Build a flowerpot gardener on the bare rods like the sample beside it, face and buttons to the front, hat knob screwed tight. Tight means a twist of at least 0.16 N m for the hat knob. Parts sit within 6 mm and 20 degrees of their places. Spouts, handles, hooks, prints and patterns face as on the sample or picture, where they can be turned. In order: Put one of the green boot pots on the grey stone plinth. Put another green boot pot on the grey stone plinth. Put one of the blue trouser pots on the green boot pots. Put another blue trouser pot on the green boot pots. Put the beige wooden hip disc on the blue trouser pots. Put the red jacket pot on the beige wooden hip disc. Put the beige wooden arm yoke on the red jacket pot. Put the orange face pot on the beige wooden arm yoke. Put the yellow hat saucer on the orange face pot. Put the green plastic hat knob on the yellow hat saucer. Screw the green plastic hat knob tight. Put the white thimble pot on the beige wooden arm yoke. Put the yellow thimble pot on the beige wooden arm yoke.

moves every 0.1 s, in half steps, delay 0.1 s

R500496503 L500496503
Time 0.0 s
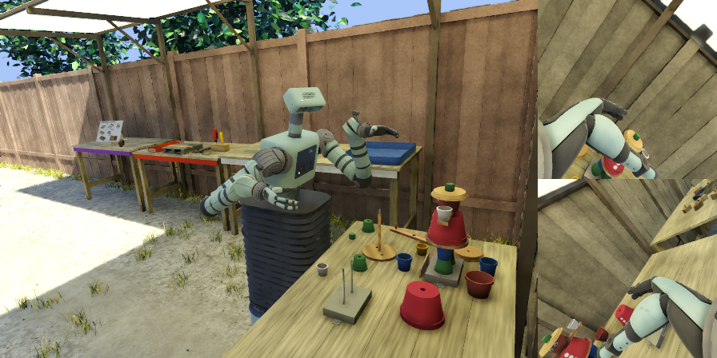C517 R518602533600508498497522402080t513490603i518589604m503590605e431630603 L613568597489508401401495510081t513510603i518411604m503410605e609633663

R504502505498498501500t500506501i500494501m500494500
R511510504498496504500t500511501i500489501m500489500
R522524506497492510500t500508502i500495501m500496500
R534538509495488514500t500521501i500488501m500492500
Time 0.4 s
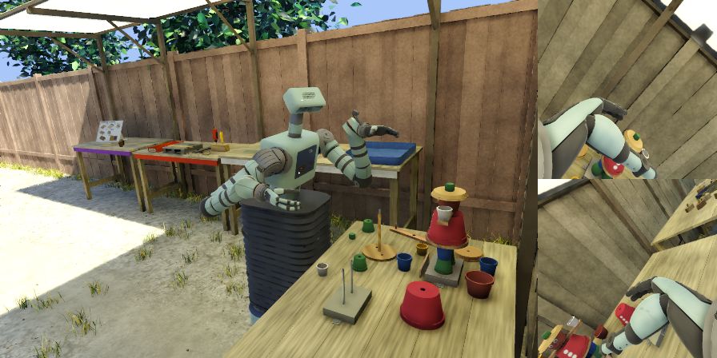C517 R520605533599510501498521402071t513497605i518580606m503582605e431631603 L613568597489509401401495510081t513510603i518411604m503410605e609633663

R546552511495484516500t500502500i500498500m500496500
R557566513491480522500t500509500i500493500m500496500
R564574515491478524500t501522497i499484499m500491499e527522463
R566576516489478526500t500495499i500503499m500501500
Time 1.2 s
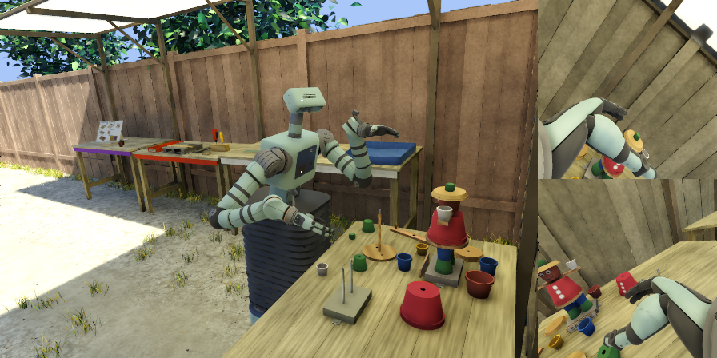C517 R548640539586545526525509403063t513502605i518578605m503577605e444640588 L613568597490509401401495510081t513510603i518411604m503410605e609633662

R566576516485480524500
R566574516484482522500e557532470
R561566515484484519500e556532478
R550554513487486517500e549524482
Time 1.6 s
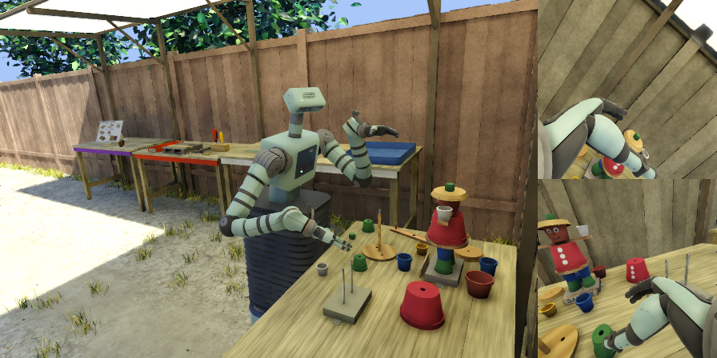C517 R561655542575559530536503407065t513501605i518578605m503578605e452645583 L613568597490509401401495510081t513510603i518411604m503410605e609633662

R534540509491490512500
R523526508493492508500 L498498504
R512512506
hold
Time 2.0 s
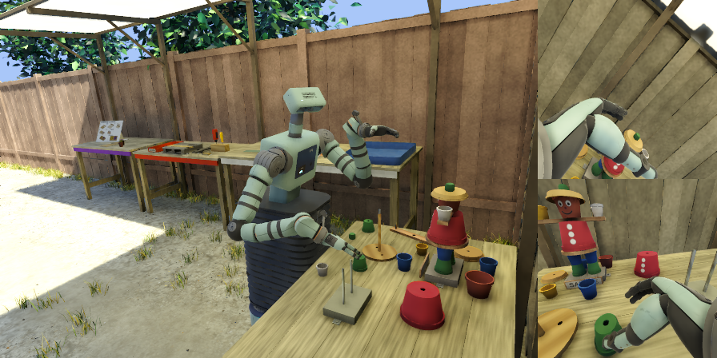C517 R568664544567567532543500410065t513501605i518578605m503578605e461650580 L613568597489508401401495510081t513510603i518411604m503410605e609633663

hold
R500496503
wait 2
R500494503
hold
R500494503
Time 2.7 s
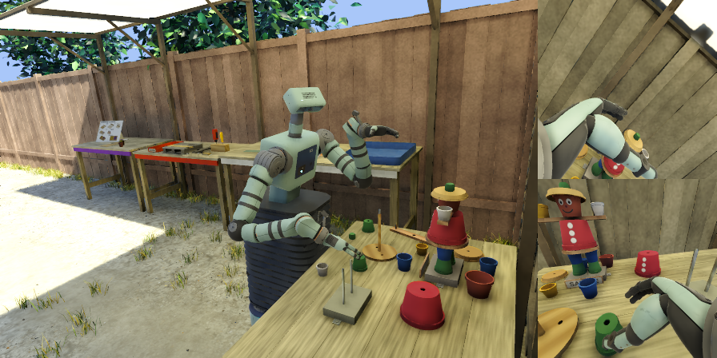C517 R568664544567567532543500410065t513501605i518578605m503578605e461650580 L613568597489509401401495510081t513510603i518411604m503410605e609633663

hold
hold
R504504505
R512512509
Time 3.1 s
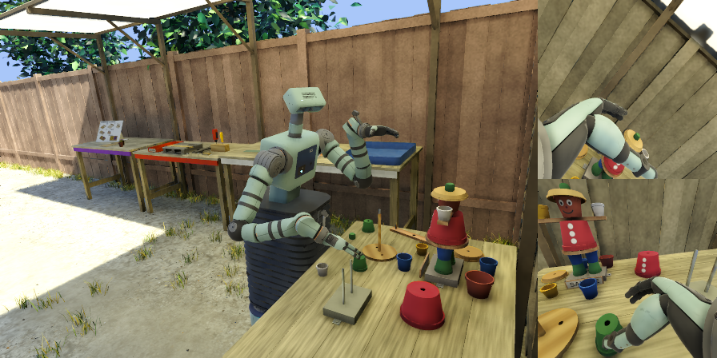C517 R568664544567567532543500410065t513501605i518578605m503578605e461650580 L613568597489508401401495510081t513510603i518411604m503410605e609633663

R518520511
R524528512
R524534512
R520534513498500501500
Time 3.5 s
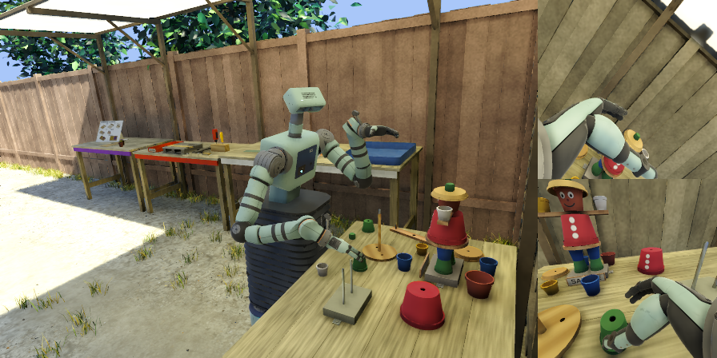C517 R572670546567567532543500410065t513501605i518578605m503578605e466654583 L613568597489509401401495510081t513510603i518411604m503410605e609633663

R514526509
R510518507
hold
R500500503
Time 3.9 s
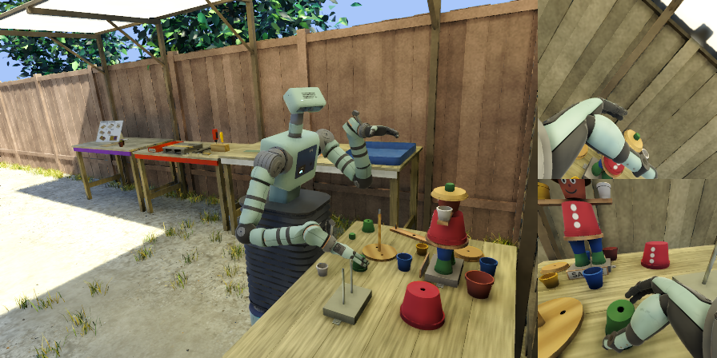C517 R575676548567567531543500410065t513501605i518578605m503578605e468656585 L613568597489509401401495510081t513510603i518411604m503410605e609633663

hold
hold
Rt500502500i500496500m500497500
Rt500504500i500494500m500495500
Rt500504500i500494500m500495500
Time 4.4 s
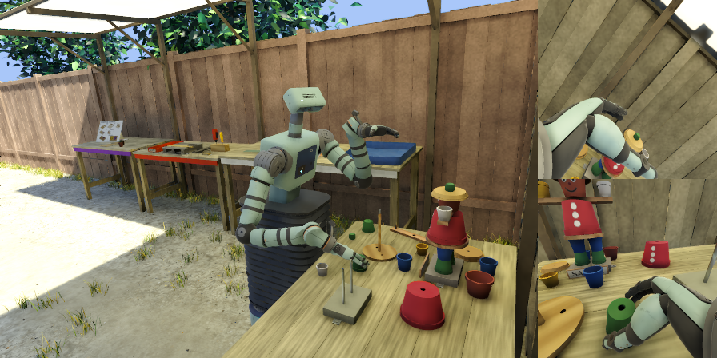C517 R575676548567567531543500410062t513502605i518576605m503577605e468656585 L613568597489508401401495510081t513510603i518411604m503410605e609633663

Rt500504500i500494500m500495500
Rt500504500i500494500m500495500
Rt500504500i500494500m500495500
Rt500504500i500495500m500495500
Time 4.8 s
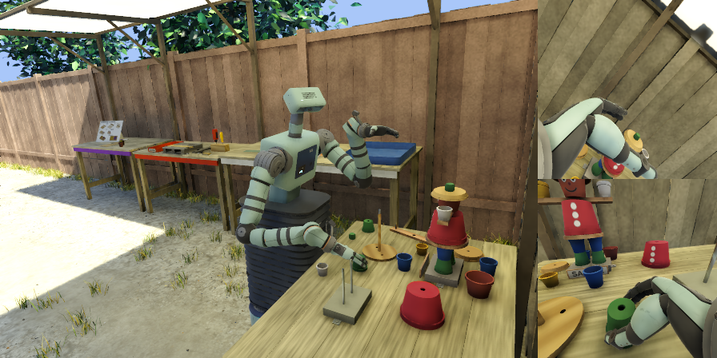C517 R575676548567567531543500410050t513506605i518568605m503570605e468656585 L613568597489509401401495510081t513510603i518411604m503410605e609633663

Rt500504500i500495500m500495500
Rt500504500i500495500m500495500
Rt500499500i500496500m500498500
Rt500504500i500499500
Rt500510499i500497499m500498499
Rt501516498i500494499m500497499
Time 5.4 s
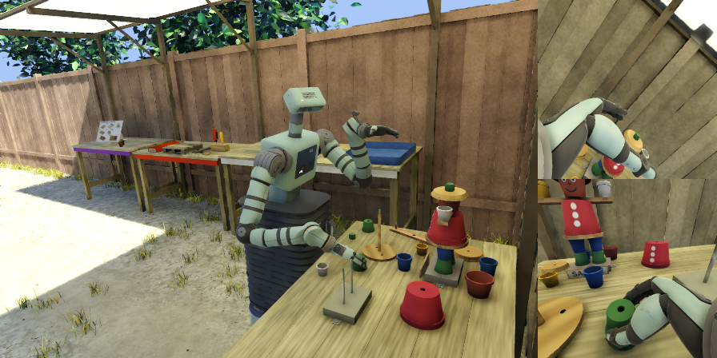C517 R575676548567567531543500410043t513509605i518563605m504565605e468656585 L613568597489508401401495510081t513510603i518411604m503410605e609633663

Ri500493499m500496499
R500494503t501514498i500491499m500493499
R500486503i499490499
R498474501500502500500i499490498
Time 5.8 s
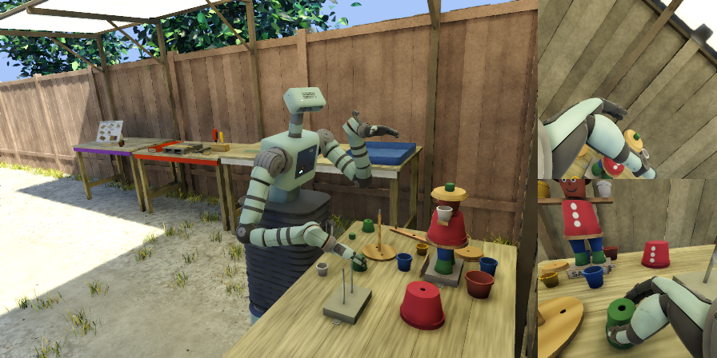C517 R575675548567567531543500410040t513511604i518563605m503565605e468656585 L613568597489509401401495510081t513510603i518411604m503410605e609633663

R498458497500504500500t500514498
R497444492500508500500
R492428486500516500500
R488416477500524500500
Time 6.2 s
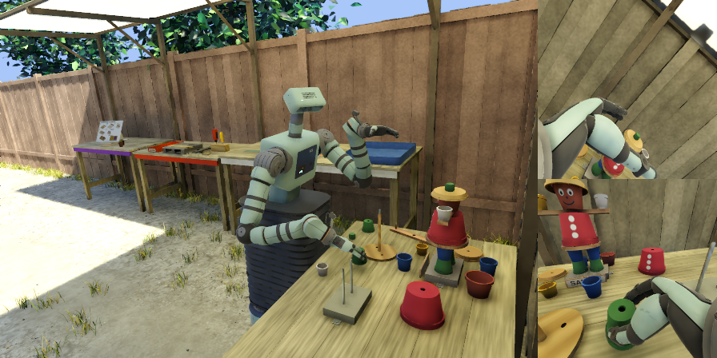C517 R574664545569567527536500407040t513511604i517562605m503565605e469656583 L613568597489508401401495510081t513510603i518411604m503410605e609633663

R485410469500530500500
R483410463500532500500
R481414457500534500500
R479420451500534500500
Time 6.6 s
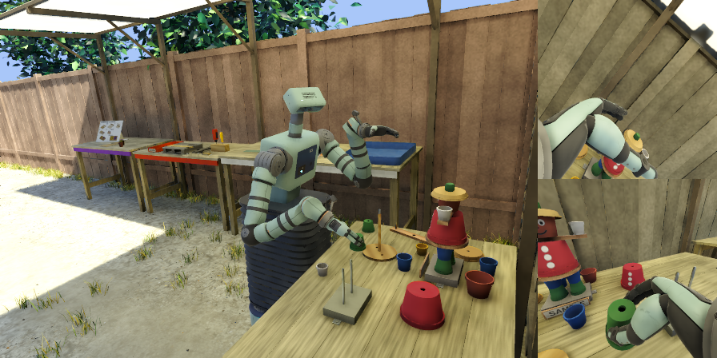C517 R571646536573567510513501401040t513511604i517562605m503565605e476656578 L613568597489508401401495510081t513510603i518411604m503410605e609633663

R475430446497534500500
R474440442497536500500
R473456433500536500500
R470472425500536500500
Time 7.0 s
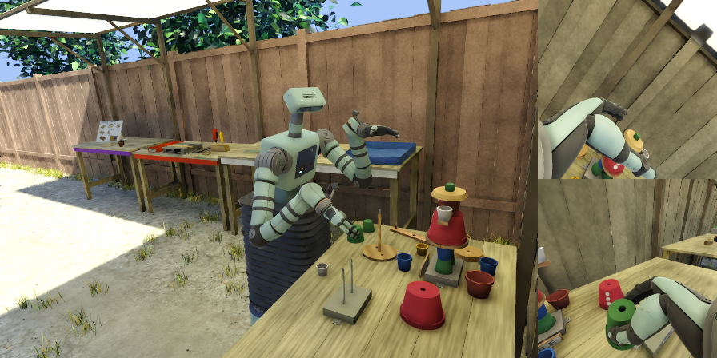C517 R565633522574567490487500401040t513511604i517562605m503565605e484654571 L613568597489508401401495510081t513510603i518411604m503410605e609633663

R465486419498536501500
R465498416498534501500e513488480
R470518430500528500500e502492489
R478540447500522500500e494502502
